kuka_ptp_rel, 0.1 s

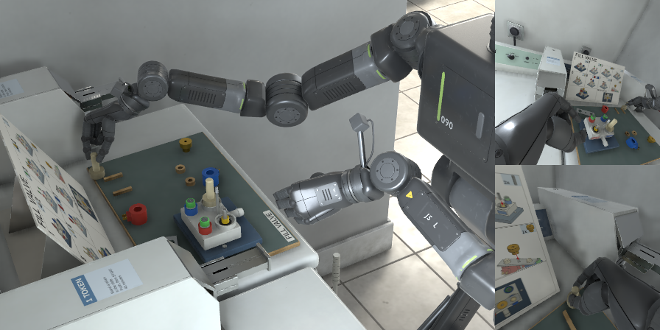R joints 48 32 4 55 19 -61 43, 651 -540 68, 41 29 -87, 57 -82 0, 4, tips 15 33 125, 15 61 126, 6 43 74, -10 40 66, -21 39 60. L joints 68 37 -69 127 36 -60 116, 430 -43 214, 7 -81 -58, -100 -8 0, 6, tips 15 -31 124, 15 -63 126, 6 -43 74, -10 -40 66, -21 -39 59. Torso joints 375. Base. Camera 1008 991 1141, -35 -73 -59, -89 46 -3

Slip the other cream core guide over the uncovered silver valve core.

R: PTP_REL {A1 0.16, A2 -0.01, A3 -0.04, A4 -0.08, A5 -0.03, A6 -0.06, A7 -0.01}
R: GRIP(0.0)
R: SET_thumb({thumb_x 0.5, thumb_y 3.7, thumb_z -2.1})
R: SET_index({index_x 1.3, index_y -4.0, index_z -1.9})
R: SET_middle({middle_x 0.1, middle_y -0.1, middle_z -1.5})
R: SET_ring({ring_x 0.0, ring_y 0.0, ring_z -1.5})
R: SET_little({little_x -0.3, little_y 0.1, little_z -2.0})
L: GRIP(6.6)
